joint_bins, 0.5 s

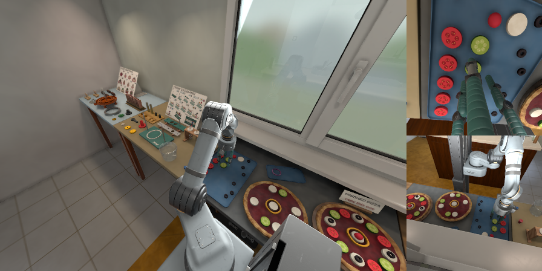R joints 23 53 42 94 -15 53 -58, 299 -453 47, -1 1 -100, -52 -85 -1, 51. Torso joints 735. Base. Camera -4 104 760, 51 -59 -63, -76 -65 0

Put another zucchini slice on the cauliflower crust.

127 128 133 127 129 123 130 102 128 128 128 128
